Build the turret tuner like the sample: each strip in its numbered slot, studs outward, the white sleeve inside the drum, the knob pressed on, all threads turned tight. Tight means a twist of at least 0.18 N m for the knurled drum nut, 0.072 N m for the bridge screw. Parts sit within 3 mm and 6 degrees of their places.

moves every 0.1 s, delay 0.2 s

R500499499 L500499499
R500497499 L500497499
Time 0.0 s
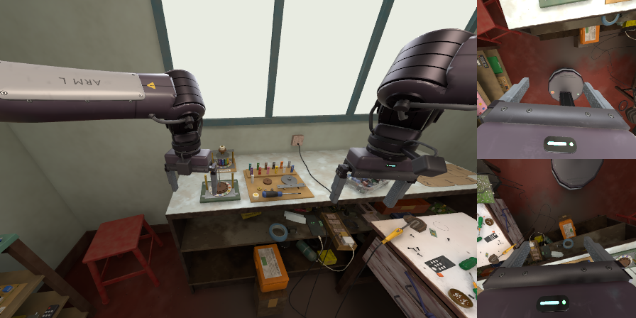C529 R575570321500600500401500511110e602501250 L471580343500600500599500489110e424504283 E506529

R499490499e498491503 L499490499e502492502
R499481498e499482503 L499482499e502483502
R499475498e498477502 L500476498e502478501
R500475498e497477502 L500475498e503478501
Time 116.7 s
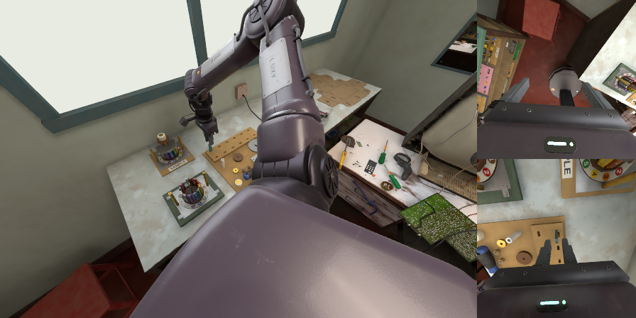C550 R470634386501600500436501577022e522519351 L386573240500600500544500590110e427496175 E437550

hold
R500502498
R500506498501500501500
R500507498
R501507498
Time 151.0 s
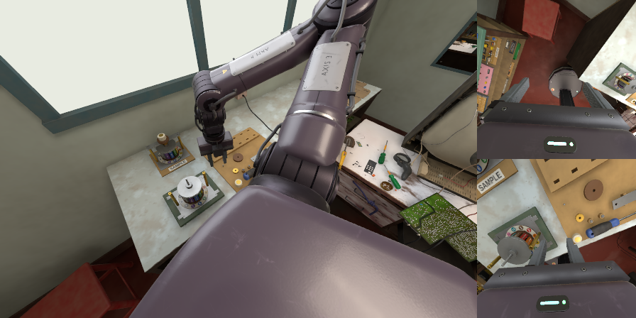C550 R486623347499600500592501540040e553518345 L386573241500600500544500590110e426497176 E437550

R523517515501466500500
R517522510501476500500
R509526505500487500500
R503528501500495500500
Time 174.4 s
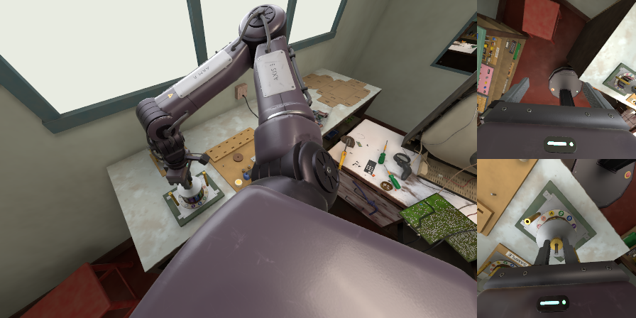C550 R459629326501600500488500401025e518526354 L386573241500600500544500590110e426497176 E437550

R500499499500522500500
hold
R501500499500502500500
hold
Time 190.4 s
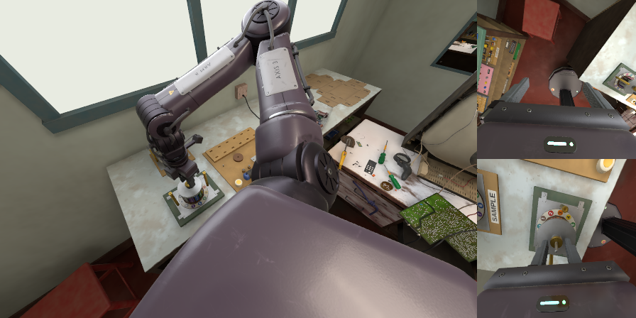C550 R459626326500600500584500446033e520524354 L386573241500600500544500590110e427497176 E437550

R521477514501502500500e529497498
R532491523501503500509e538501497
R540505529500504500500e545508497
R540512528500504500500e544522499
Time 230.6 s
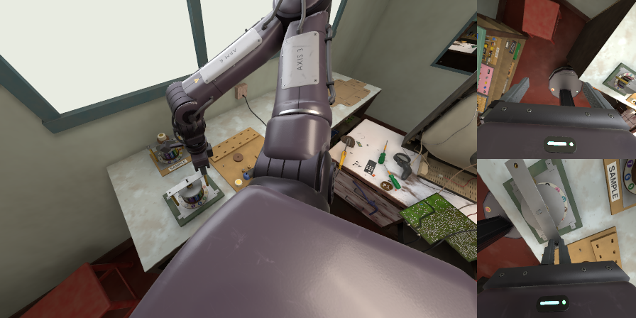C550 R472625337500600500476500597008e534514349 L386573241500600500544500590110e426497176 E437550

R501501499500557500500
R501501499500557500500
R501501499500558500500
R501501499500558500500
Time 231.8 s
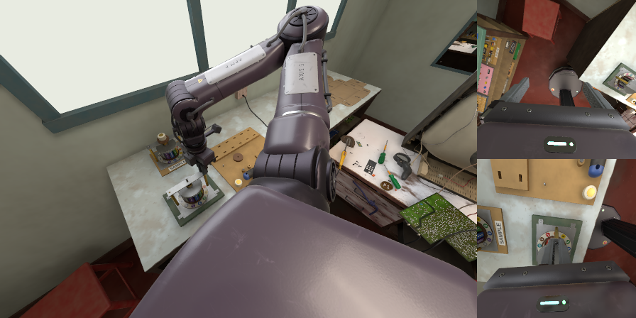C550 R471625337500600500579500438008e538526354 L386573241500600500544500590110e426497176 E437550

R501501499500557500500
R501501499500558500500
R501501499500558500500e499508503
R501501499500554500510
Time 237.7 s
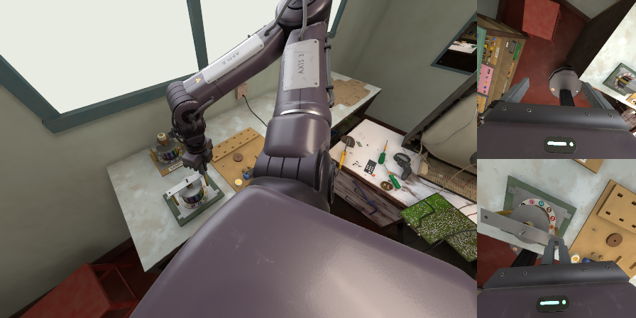C550 R471625338500600500546500589008e536519351 L386573241500600500544500590110e426497176 E437550

R501503499500558500500e500513506
R501503499500558500500
R501503499500559500500
R501503499500559500500
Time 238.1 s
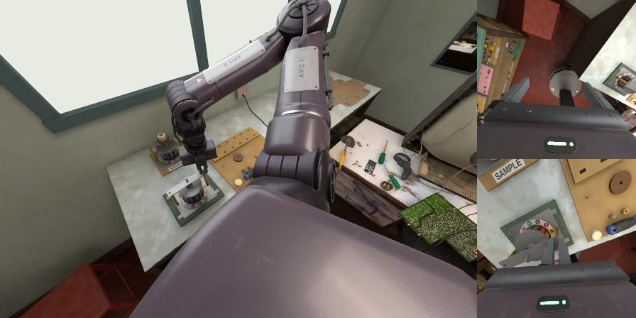C550 R471625338500600500597500524008e537523353 L386573241500600500544500590110e426497176 E437550

R501503499500559500500
R501503499500559500500
R501503499500558500500
R501503499500558500500
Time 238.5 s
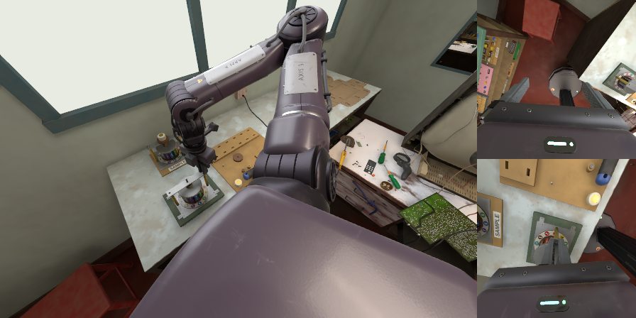C550 R471625338500600500581500442008e537526354 L386573241500600500544500590110e426497176 E437550

R501503499500559500500
R501503499500559500500
R501503499500559500500e499508503
R501503499500555500500
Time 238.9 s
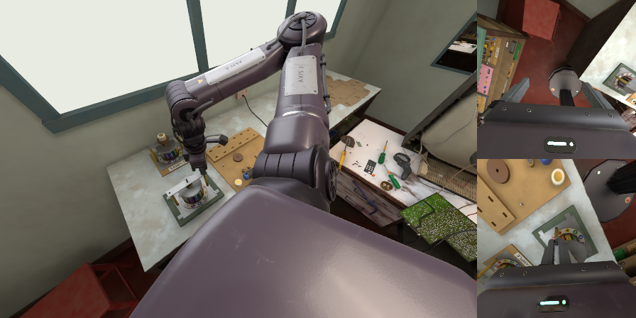C550 R471625338500600500520500402008e538528355 L386573241500600500544500590110e426497176 E437550

R501503499500535500500
hold
hold
hold
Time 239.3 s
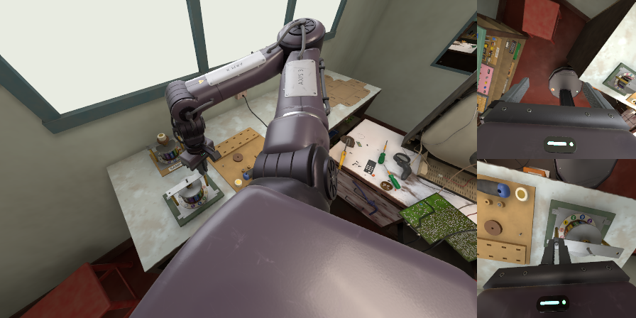C550 R471625337500600500442500418008e538531355 L386573241500600500544500590110e426497176 E437550

R500499499500500500500
hold
hold
hold
R501499499500500500500
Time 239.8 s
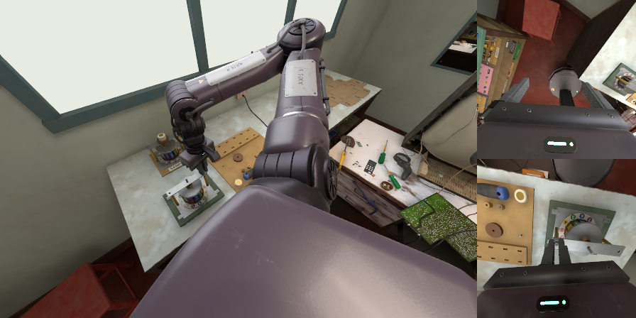C550 R471625337500600500441500419008e538531355 L386573241500600500544500590110e426497176 E437550

hold
hold
hold
R501499498500500500510
R501499498500500500508
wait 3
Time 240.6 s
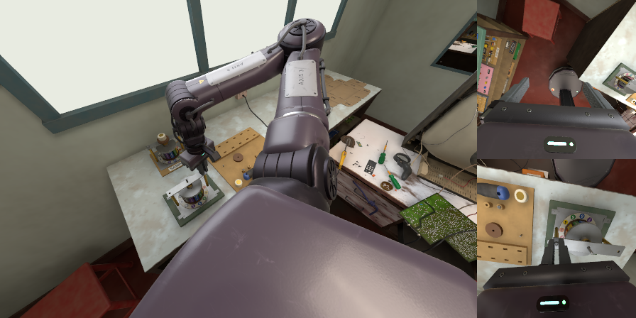C550 R472625337500600500442500419008e539531355 L386573241500600500544500590110e426497175 E437550

hold
R500498500
R500495500500501500500
R502490500e501492497
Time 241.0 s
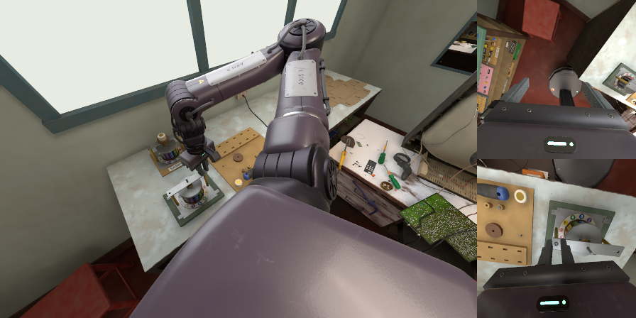C550 R472625337500600500442500419016e539531355 L386573241500600500544500590110e426497176 E437550

R505484501500496500500e506489495
R508480503500489500500e510488494
R514487505500478500500e513487492
R519497508500469500500e516485490
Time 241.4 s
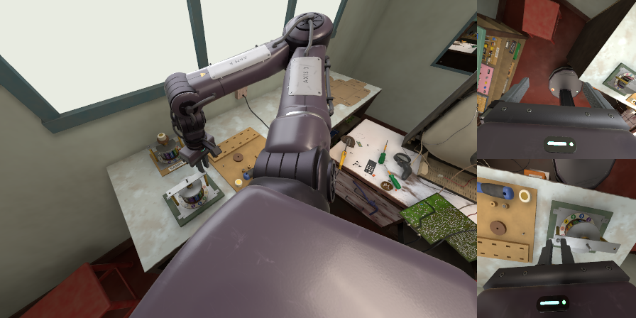C550 R473619338500600500445500417016e541528354 L386573241500600500544500590110e427497176 E437550

R522506510500461500500e516485489
R523512511501456500500e515491491
R523515510501455500500e514496493
R522514509500455500500e513498494
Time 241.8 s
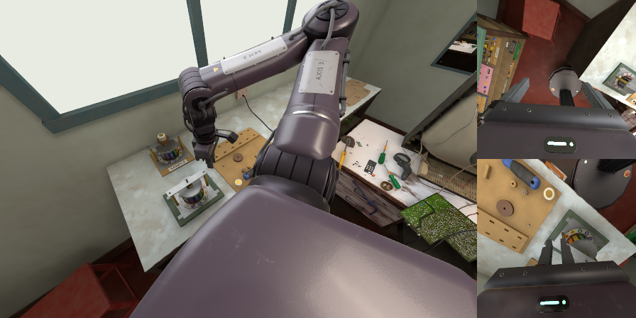C550 R480620342500600500492500400016e548524350 L386573241500600500544500590110e426497176 E437550

R521513509500454500500e511496494
R521514510501454500500
R522514509501454500500
R521514509500454500500
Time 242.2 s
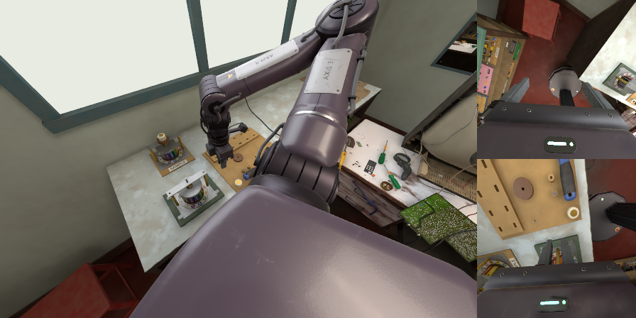C550 R488625346500600500550500413016e555522346 L386573241500600500544500590110e426497176 E437550

R521513509500454500500
R521513509500454500500
R520513509501454501500
R520514509501455501500e493490496
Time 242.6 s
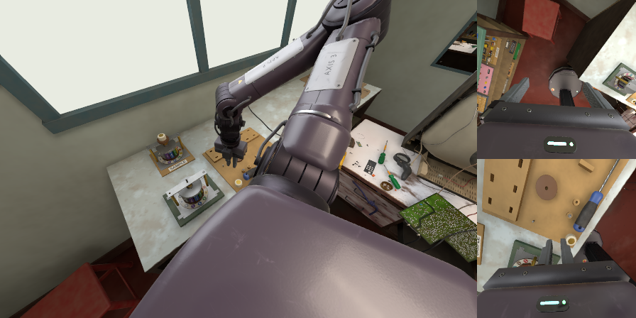C550 R497632351500600500594500465016e556516343 L386573241500600500544500590110e426497176 E437550

R520515508500457500500
R517515507500462500500
R513516505501471500500
R509516503501481500500
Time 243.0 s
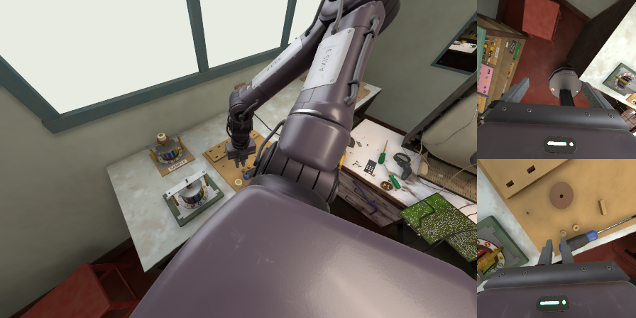C550 R507639356500600499592500538016e554512341 L386573241500600500544500590110e426497176 E437550

R504512500500491500500
R501508499500497500500
hold
hold
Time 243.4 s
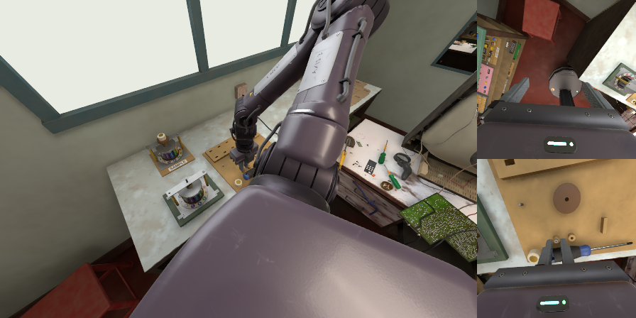C550 R510646357500600500580500559016e552514343 L386573241500600500544500590110e426497176 E437550

hold
R501499499
R501500499
R501502499
R501504498
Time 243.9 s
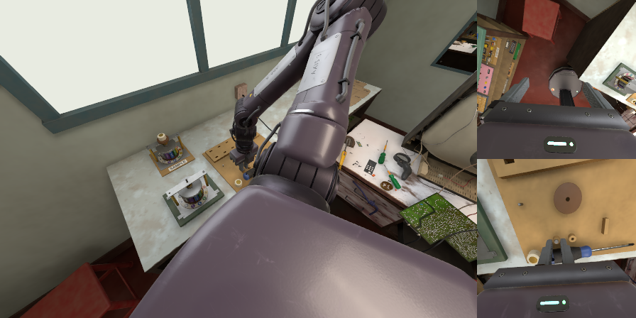C550 R510646357500600500580500560016e552515344 L386573241500600500544500590110e426497176 E437550

R501504498
R500504499
R500502499
R501500499500500501484
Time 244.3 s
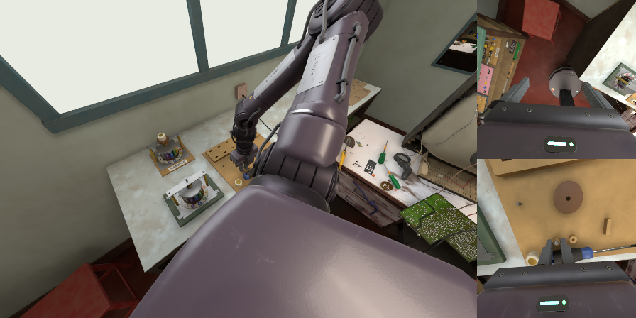C550 R510648357500600500580500559016e552517345 L386573241500600500544500590110e426497176 E437550

hold
hold
hold
hold
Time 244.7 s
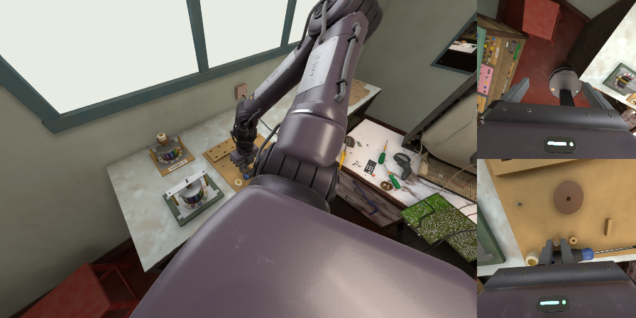C550 R510649357499600500580501559016e552517345 L386573241500600500544500590110e426497176 E437550

hold
R500500498
hold
hold
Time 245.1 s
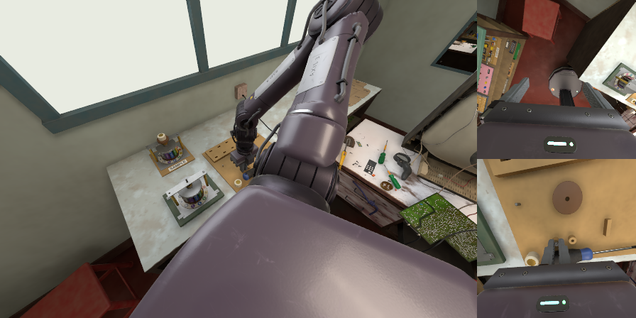C550 R510649357499600500580501559008e552517345 L386573241500600500544500590110e426497176 E437550

R500497498
R500491498
R500479499
R500468498500499500500
R498459496500496500500
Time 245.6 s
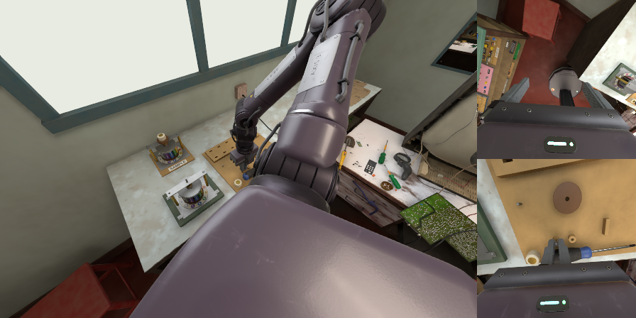C550 R510646357499600500580501559008e552516344 L386573240500600500544500590110e426497175 E437550

R492456493500490500500
R484463488500479500500e506488485
R476473483500469499500e509505500
R469482480500461500500e500510510
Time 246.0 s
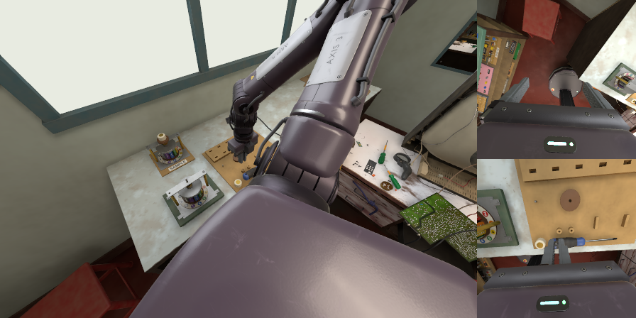C550 R507629355499600500573500568008e553504334 L386573241500600500544500590110e426497176 E437550

R464487477500456500500
R463489475500454500500
R463489474500454500500
R463488474500454500500
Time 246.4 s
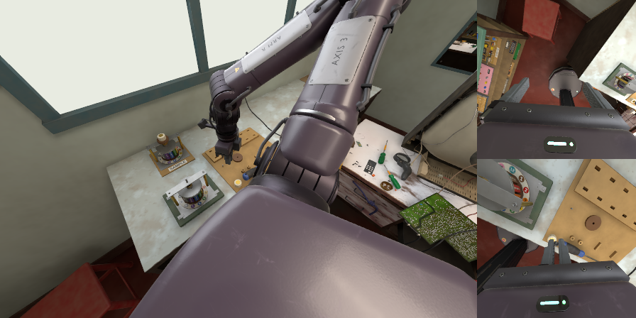C550 R493622346500600500520500598008e553505336 L386573241500600500544500590110e426497176 E437550

R463488475500454501500e468499509
R463488476499454501500e469503510
R463488476499454501500e466503508
R463489475500454501500e464503506
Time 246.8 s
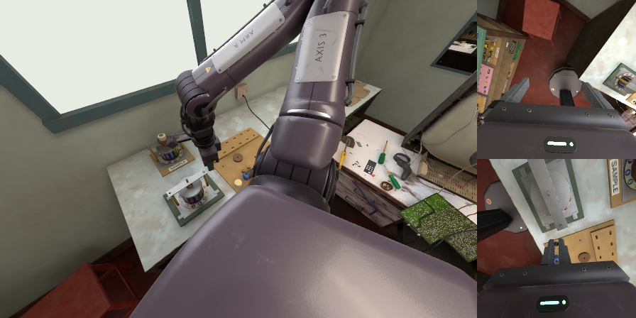C550 R479617337500600501460500592008e541504340 L386573241500600500544500590110e426497176 E437550

R462489475500454500500e463505506
R462488475500453500500e462509507
R464489475500455501500e463510505
R468495478499460501500e465511504
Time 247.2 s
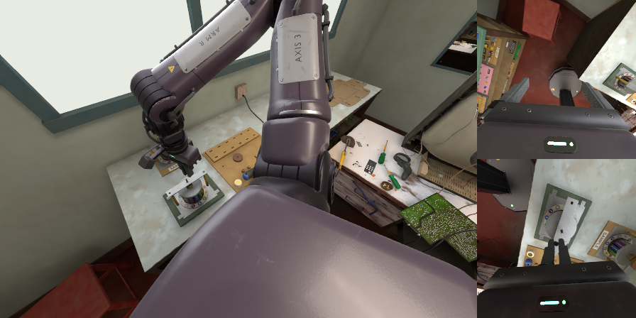C550 R462613327501600500410500544008e526505343 L386573241500600500544500590110e426497176 E437550

R474502482499466500500e467509500
R483512488500477500500e472507498
R491520493500487501500
R496522496500494501500
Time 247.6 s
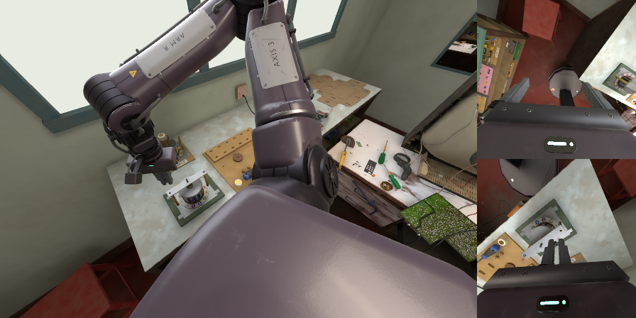C550 R448611317501600500401501484008e511509344 L386573241500600500544500590110e427497176 E437550

R500519499
R501512500
R501506500
hold
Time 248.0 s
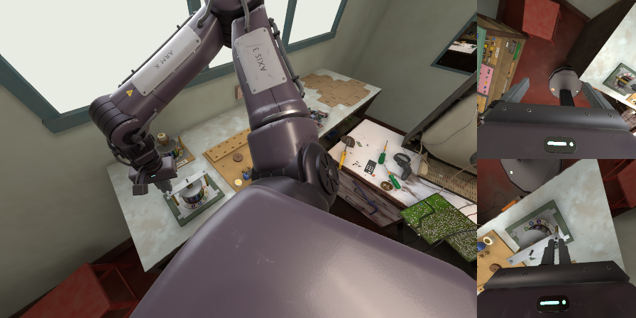C550 R446620315501600500404501472008e504512344 L386573241500600500544500590110e427497176 E437550

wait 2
R501499499
R501500498
R501502498500500501500
R501504498
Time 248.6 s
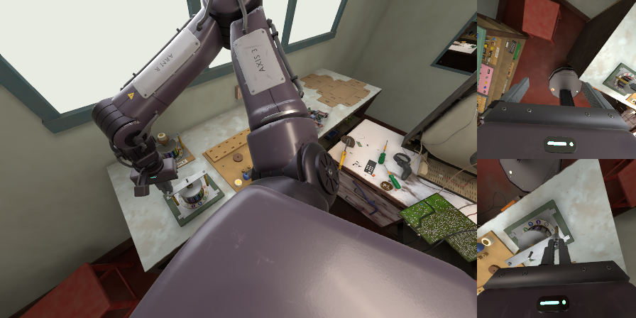C550 R446622316500600500404500472008e503513344 L386573241500600500544500590110e427497176 E437550

R501504499
R501504499
R501503499
hold
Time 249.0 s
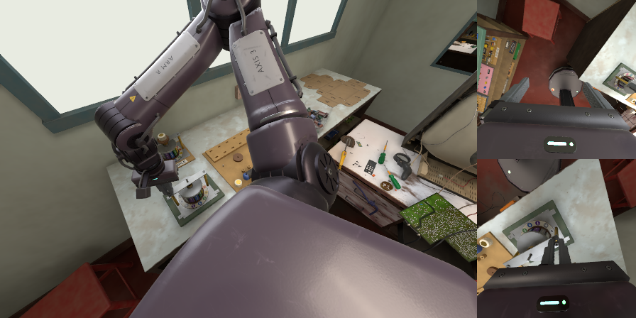C550 R446623315500600500404500472008e503514344 L386573241500600500544500590110e427497176 E437550

hold
hold
R501499500500504500500
R500498499501525499500
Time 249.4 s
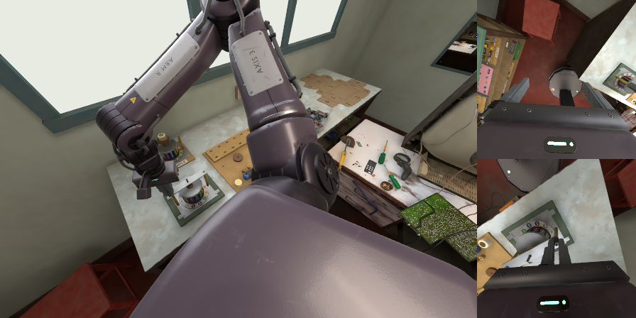C550 R446624315500600500404500472009e503514344 L386573241500600500544500590110e427497176 E437550

R500499499500547499500e497510505
R500500499500557500500
R501500500500559500500
R501499500500559500500e500511506
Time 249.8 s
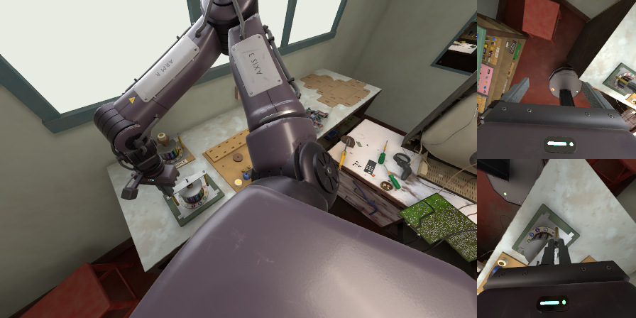C550 R445624315500600500400500509008e502516346 L386573241500600500544500590110e427497176 E437550

R501499500500559500500
R501500500500559500500
R500500500501559500500e499511505
R500499499501559500500
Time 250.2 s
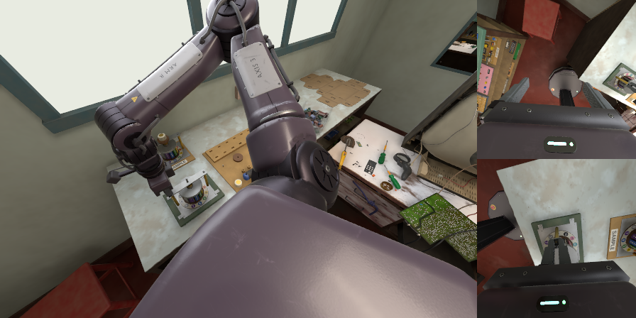C550 R445624315500600499454501589008e503520348 L386573241500600500544500590110e427497176 E437550

R501499499500559500500
R501499500500559500500e498499499
R501500500500559500500
R501499500500559500500
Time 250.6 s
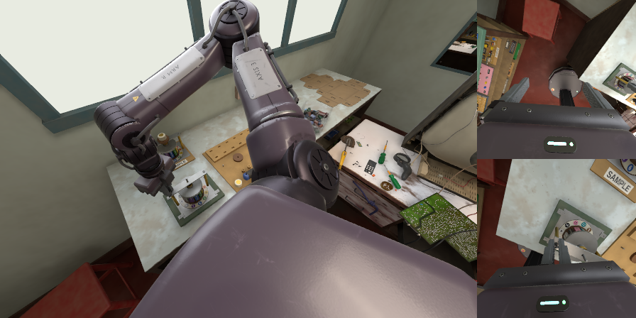C550 R445624315500600500540500591008e504524350 L386573241500600500544500590110e427497176 E437550

R502500500500559500500e498499499
R502500499500559500500
R501499499500559500500e497499498
R502499499500559500500
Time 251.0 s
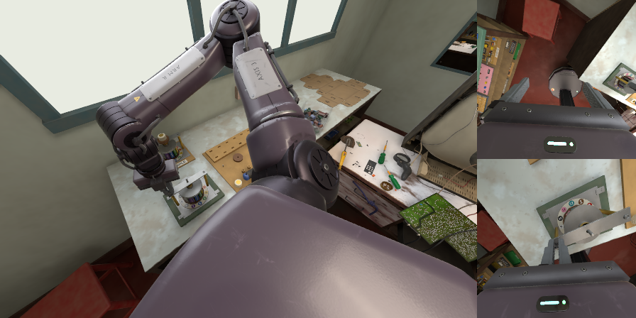C550 R446625316500600500597500526008e504524350 L386573241500600500544500590110e427497176 E437550

R501499499500559500500
R502500499500559499500e496501499
R501500499500559499500e496496497
R501499499500559500500
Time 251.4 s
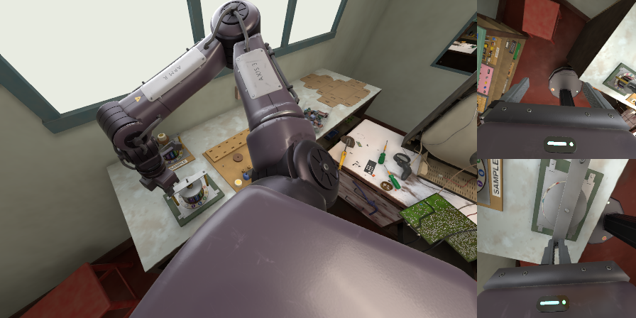C550 R446624316500600500581500441008e504524351 L386573241500600500544500590110e427497176 E437550

R501499498500559500500
R501500498500559500500e497499499
R501500499500556500510
R501499499500540500508
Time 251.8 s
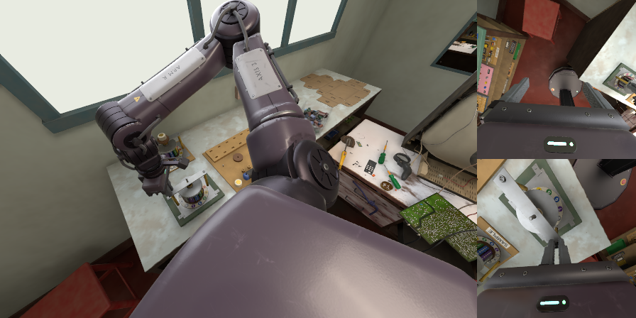C550 R446624315500600500504500400008e504524350 L386573241500600500544500590110e427497176 E437550

R501499499500522500500
R500499499500509500500
hold
hold
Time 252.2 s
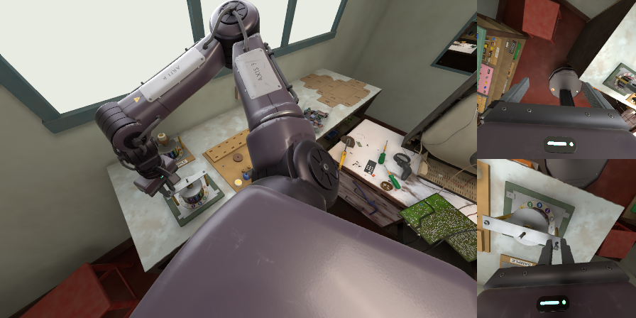C550 R446624315500600500455500411016e504524350 L386573241500600500544500590110e427497176 E437550

hold
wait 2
R501499500500476500500
R500499500500452500500
R500499500500444500500e497493496
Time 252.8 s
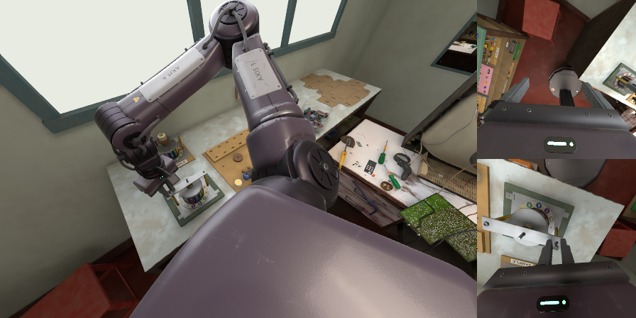C550 R446624315500600500458500409016e504524350 L386573241500600500544500590110e427497176 E437550

R501500499500444500500
R501499499500443501500
R501499499500443501500
R501499500501443500500e496493495
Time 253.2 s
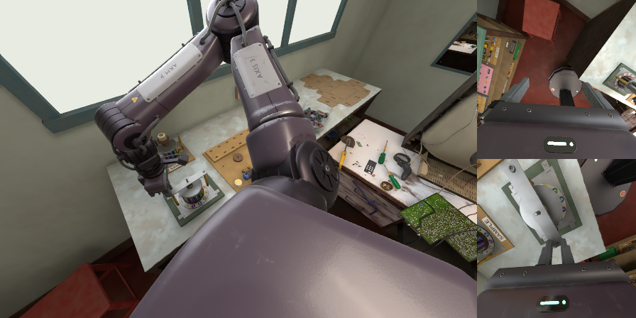C550 R446624315500600500540500408016e503521348 L386573241500600500544500590110e427497176 E437550

R501499500501443500500
R500499499500444500500
R501500499500444500500e498499499
R501500499500443500500e499502501
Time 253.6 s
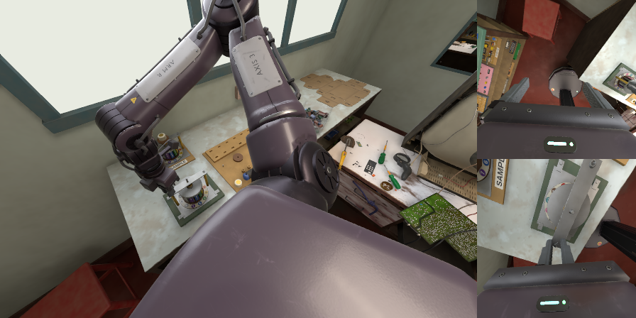C550 R446624315500600500596500471016e503517346 L386573241500600500544500590110e427497176 E437550

R501500499500443500500e498500499
R501499500500443500500e499502501
R501499499500443500500
R500499499500443500500e498501501
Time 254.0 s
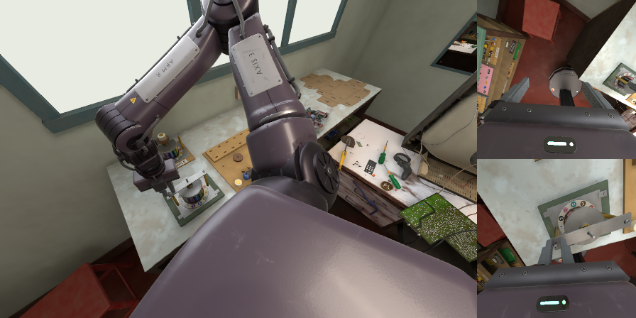C550 R446624315500600500585500553016e502516345 L386573241500600500544500590110e427497176 E437550

R501499499500443500500e499503502
R501500500500443500500
R501500500500443500500e499500500
R501499499500443501500
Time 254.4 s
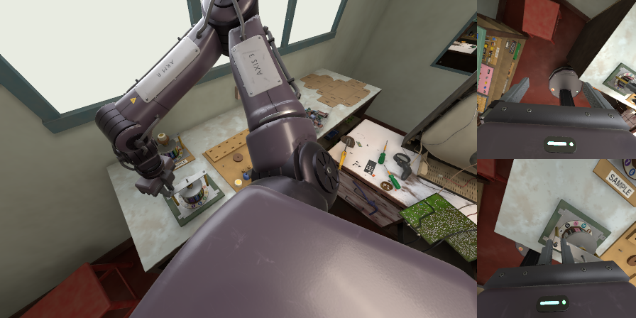C550 R446624315500600500525500597016e503516346 L386573241500600500544500590110e427497176 E437550

R501499499500444500500e499499500
R501499499500443500500e498503501
R501500499500443500500
R500499500500443500500e498502500
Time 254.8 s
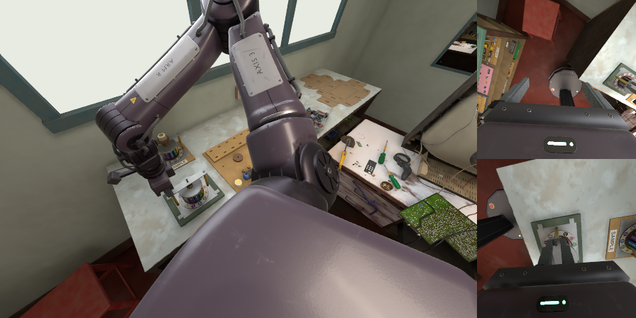C550 R446624315500600500434500576016e502515345 L386573241500600500544500590110e427497176 E437550

R501499500500444500500e498504502
R501500499500444500500
R501499499500446500484e496492494
R501499499500461500500
